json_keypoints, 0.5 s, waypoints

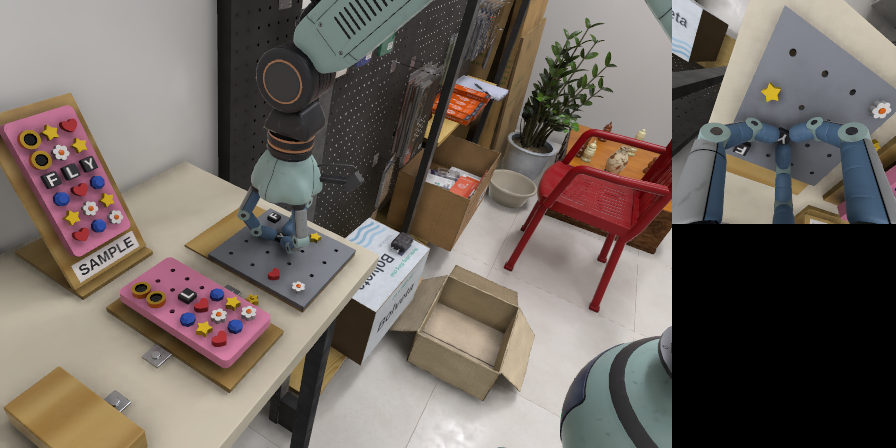R 478 196 15, -1 0 -100, -29 96 1, 14, tips 0 -14 132, 13 7 132, -14 7 133. Base. Camera 71 549 464, 52 -60 -60, -67 -73 15
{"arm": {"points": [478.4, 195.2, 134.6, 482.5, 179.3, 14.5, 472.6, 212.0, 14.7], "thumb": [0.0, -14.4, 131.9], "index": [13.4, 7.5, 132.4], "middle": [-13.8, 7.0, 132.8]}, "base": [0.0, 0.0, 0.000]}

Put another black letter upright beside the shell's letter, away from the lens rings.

{"arm": {"points": [472.2, 219.3, 172.0, 474.5, 210.1, 52.0, 468.6, 229.4, 52.1], "thumb": [0.0, -6.1, 126.5], "index": [-0.5, 0.0, 122.3], "middle": [1.5, -1.4, 120.8]}, "base": [0.2, 0.6, 0.000]}
